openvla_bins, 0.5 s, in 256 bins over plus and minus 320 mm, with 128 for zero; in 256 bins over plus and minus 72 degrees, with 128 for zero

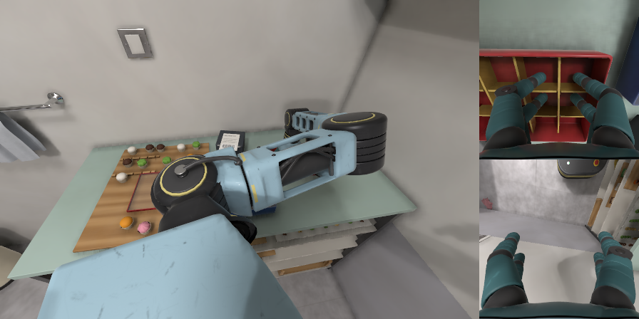R 475 311 130, 0 72 70, -35 -65 67, 112, tips 19 -66 131, 19 66 131, -19 66 131, -19 -66 131. L 194 19 743, 1 71 70, -99 8 -7, 38, tips 19 28 131, 19 -27 131, -19 -27 131, -19 26 131. Base. Head 70 44. Camera 558, 0 -72 -70

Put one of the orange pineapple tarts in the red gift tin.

128 128 128 128 128 128 255 128 128 128 128 128 128 128 128 128 128 128 128 120 111 112 125 130 130 97 128 128 128 128 128 128 128 128 128 128 128 128 128 128 128 128 128
